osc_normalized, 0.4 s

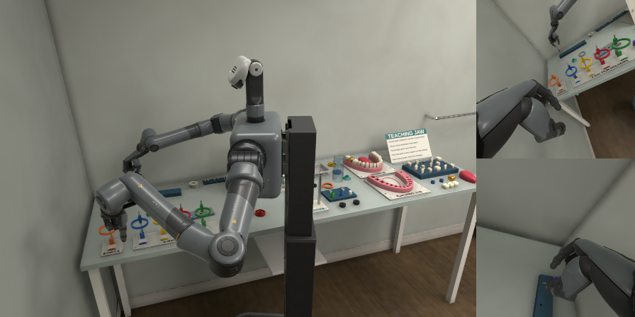R 699 -334 1004, 0 14 -99, 100 -6 -1, 13, tips 17 26 123, 25 67 125, 6 44 75, -13 40 67. L 469 299 1108, 0 0 -100, -59 81 0, 13, tips 17 -26 123, 25 -67 125, 6 -44 75, -13 -41 67. Base. Camera -25 1178 1754, 11 -91 -40, -99 -10 -4

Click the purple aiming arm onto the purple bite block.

[0.162, -0.199, -0.068, 0.013, 0.002, -0.024, 0.72, 0.000, 0.000, 0.000, 0.000, 0.000, 0.000, 0.000, 0.000, 0.000, 0.000, 0.000, 0.000, 0.000, 0.000, 0.000, 0.000, 0.000, 0.000, 0.74, 0.000, 0.000, 0.000, 0.000, 0.000, 0.000, 0.000, 0.000, 0.000, 0.000, 0.000, 0.000, 0.000, 0.000, 0.000]
